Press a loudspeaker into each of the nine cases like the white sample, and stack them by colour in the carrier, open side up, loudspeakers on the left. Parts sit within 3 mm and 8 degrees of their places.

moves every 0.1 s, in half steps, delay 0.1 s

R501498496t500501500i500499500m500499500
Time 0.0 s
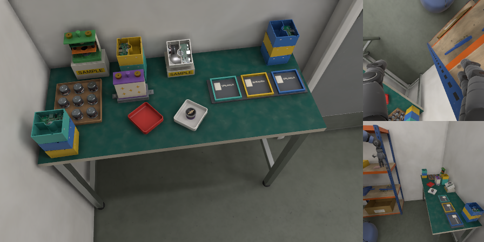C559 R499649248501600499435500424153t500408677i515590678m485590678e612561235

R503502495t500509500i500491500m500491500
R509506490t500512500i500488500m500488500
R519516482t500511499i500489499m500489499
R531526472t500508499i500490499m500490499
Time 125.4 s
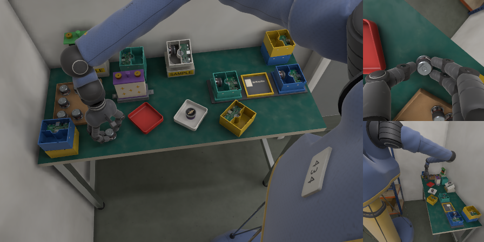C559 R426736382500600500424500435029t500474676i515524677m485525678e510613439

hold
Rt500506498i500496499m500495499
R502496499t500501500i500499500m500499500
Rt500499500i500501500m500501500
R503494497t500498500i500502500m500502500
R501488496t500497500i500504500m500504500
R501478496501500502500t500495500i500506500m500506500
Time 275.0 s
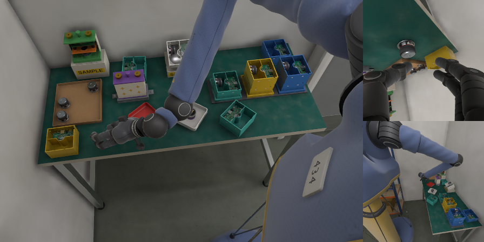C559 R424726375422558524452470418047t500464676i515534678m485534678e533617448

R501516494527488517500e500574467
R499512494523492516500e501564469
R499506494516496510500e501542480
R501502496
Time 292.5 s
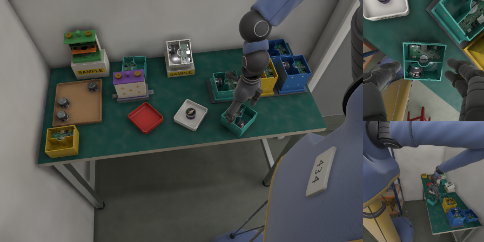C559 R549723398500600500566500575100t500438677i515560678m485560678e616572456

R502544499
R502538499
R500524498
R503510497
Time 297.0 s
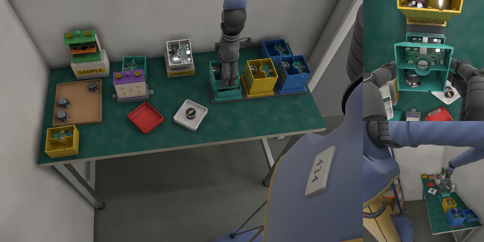C559 R536714437500600500514500401095t500439677i515556678m485556678e625568453

R522506495
R517508496500500502500
R509508498
R505506497
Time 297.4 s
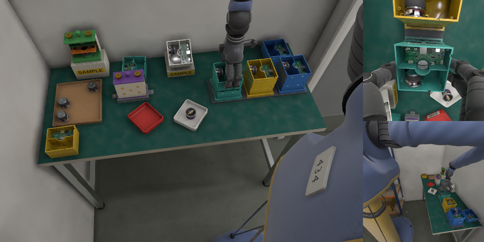C559 R539716437499600500514500401095t500439677i515556678m485556678e628567452

R501504496
hold
hold
hold
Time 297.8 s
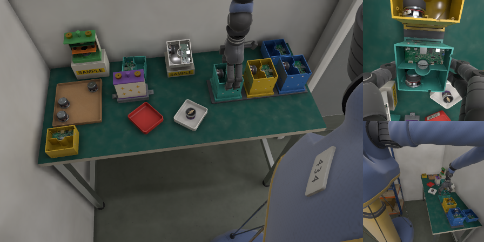C559 R540717437499600499514500401095t500439676i515556678m485556678e628567452

Rt500508500i500494500m500494500
Rt500501500i500500501m500500501
R502496499t500499500i500501500m500502500
R502494499t500497500i500503500m500503500
R501486496t500496500i500503500m500503500
R501474496t500493500i500508500m500507500
R500460498t500495500m500507500
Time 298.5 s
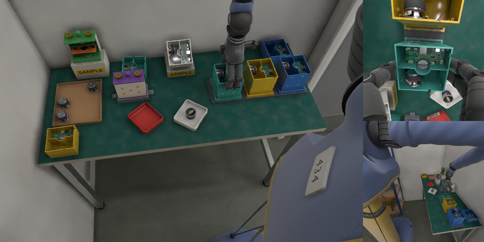C559 R540717437499600499514500401101t500436676i515559678m485560678e629567452

R500452498t500498500
R501458496
R499470496e518502492
R500482498e512504495
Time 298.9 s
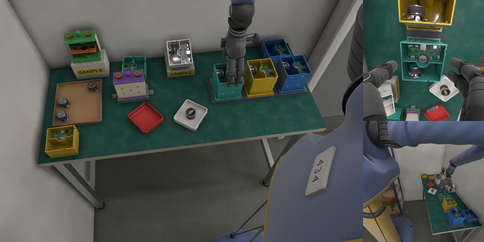C559 R540708436499600499514500401112t500432676i515566678m485566679e633565450

hold
hold
hold
R509492504500506500500
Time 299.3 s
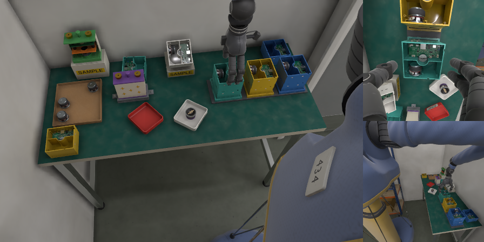C559 R540706437499600499514500401112t500432676i515566678m485566678e634566449

R522484513502516500500
R539474528502528500500
R556468540504540501500
R575466557506554501500e581480451
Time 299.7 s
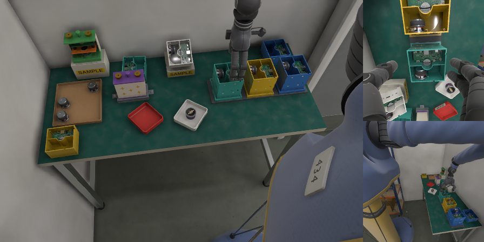C559 R545703441499600501499501400112t500432676i515566678m485566678e639564447

R589468568505564503500e588480443
R594480572505568503500e584484442
R596492572507570504500e570486447
R594510573507570506500e559494452
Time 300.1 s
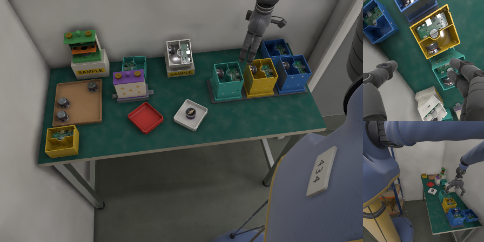C559 R563698456498600505454504411112t500432676i515566678m485566678e657559435

R592522573507568506500e548500460
R588536570507566506500e538512468
R585546567506562508500e528518476
R580558562506558508500e521526482
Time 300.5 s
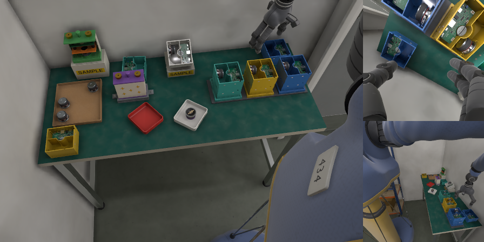C559 R583704472498599510417504444112t500432676i515566678m485566678e668559426

R573560556506554508500e515532487
R557556544505542505500e505534497
R542546532503530503500e500530502
R523532516503518503500
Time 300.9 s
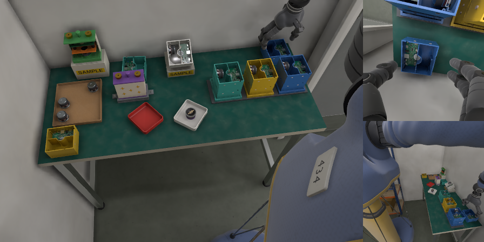C559 R597717484497599514403500477112t500432676i515566678m485566678e672564423

R509518506
R502508500502502500500
hold
hold
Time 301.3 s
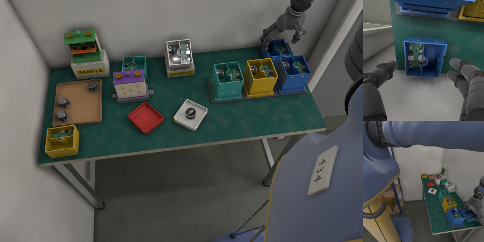C559 R599721486497599515401499483112t500432676i515566678m485566678e673567422

hold
hold
hold
R497498497
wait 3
R498508500500502500500
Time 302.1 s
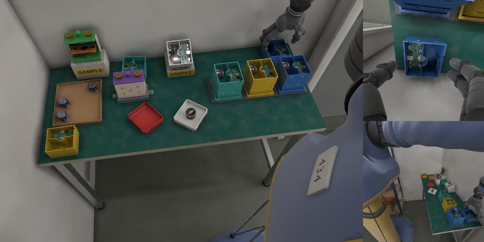C559 R599721486497599516402500483112t500432676i515566678m485566678e672567423

R496522499
R496538499500504498500
R498548500
R500542498e479524520
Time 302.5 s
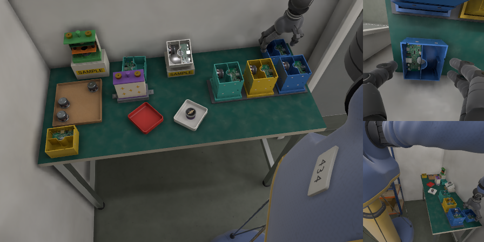C559 R598726486497599516401500484112t500432676i515566678m485566678e670569425

R500526498
R499510496
hold
hold
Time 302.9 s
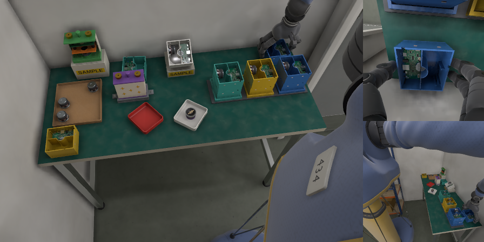C559 R599733486498599516401500485112t500432676i515566678m485566678e667572427

hold
Rt500508500i500496500m500497500
Ri500488500m500489500
Ri500489500
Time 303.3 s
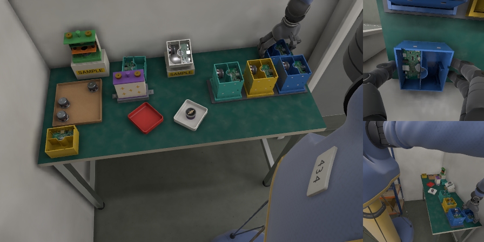C559 R599733486498599516401500485110t500433676i515566678m485566678e667572427

Rt500504500i500495500m500496500
Rt500502500
Rt500500501i500497500m500498500
Rt500505501i500492500m500493500
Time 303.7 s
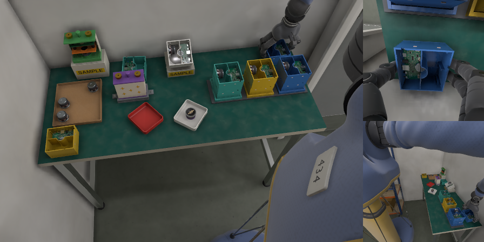C559 R599733486498599516401500485096t500439676i515557678m485558678e667572427

Rt500509501i500490500m500491500
R500496500t500509500
R500488500t500513499i500488499m500490499
R499476498m500490499
R499456496m500490499
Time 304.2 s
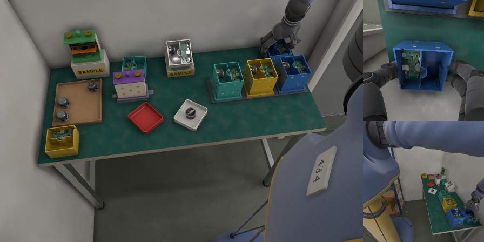C559 R599731486498599516401500485093t500440677i515554678m485555678e668572427

R499436496e518484486
R496418491498494500500e522478476
R488410481498486500500t500511500i500490500m500492500e519468480
R478406464497474497500i500491500e517462481
